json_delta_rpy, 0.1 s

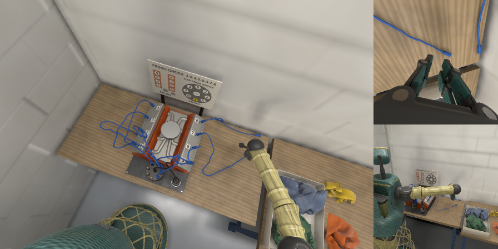R 766 -620 165, 12 -22 -97, 82 -53 22, 24. Base. Camera 350 -244 1303, 40 6 -91, 28 -96 6

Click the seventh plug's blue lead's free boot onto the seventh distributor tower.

{"arm": {"position": {"x": 3.1, "y": -3.0, "z": -1.4}, "rotation": {"roll": 0.5, "pitch": 0.7, "yaw": 5.0}}}
